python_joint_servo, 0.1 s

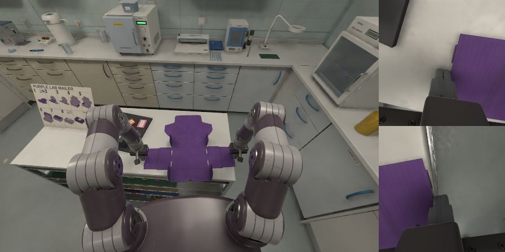R joints 18 39 42 83 -11 16 -4, 415 -318 9, 0 -5 -100, -6 -100 5, 0. L joints 8 42 35 86 -6 16 -6, 441 250 13, 1 3 -100, -5 -100 -3, 0. Torso joints 845. Base. Camera 19 -7 815, 63 -4 -77, -7 -100 0
right.servo_j([0.318, 0.682, 0.727, 1.443, -0.191, 0.279, -0.072])
right.gripper.move(0.000)
left.servo_j([0.146, 0.738, 0.609, 1.505, -0.100, 0.273, -0.100])
left.gripper.move(0.000)
torso.move(0.845)
base.move(0.000, 0.000, 0.000)

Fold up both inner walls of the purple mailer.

right.servo_j([0.325, 0.685, 0.722, 1.446, -0.164, 0.276, -0.108])
right.gripper.move(0.005)
left.gripper.move(0.005)
